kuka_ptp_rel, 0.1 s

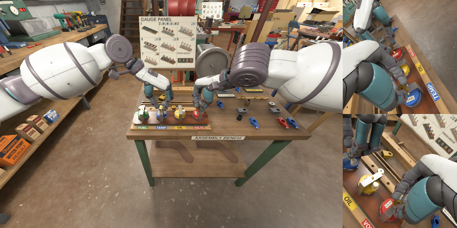R joints 128 58 -89 126 62 -64 52, 686 -126 106, 4 3 -100, 92 40 5, 9, tips 19 43 153, 34 71 154, 9 73 154. L joints 113 45 -70 106 104 -68 -33, 689 48 105, 1 -5 -100, -1 100 -5, 8, tips 22 -43 152, 34 -74 155, 8 -69 153. Torso joints 275. Base. Head 0 43. Camera 261 0 450, 73 0 -68, 0 -100 0

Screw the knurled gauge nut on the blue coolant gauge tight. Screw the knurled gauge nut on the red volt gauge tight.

R: PTP_REL {A1 -0.30, A2 -2.44, A3 0.35, A4 0.44, A5 -2.54, A6 -7.82, A7 10.38}
R: GRIP(0.0)
L: PTP_REL {A1 0.14, A2 -2.58, A3 0.44, A4 -3.55, A5 3.33, A6 -5.96, A7 -9.30}
L: GRIP(0.0)
L: SET_middle({middle_x 0.0, middle_y -1.4, middle_z 0.6})
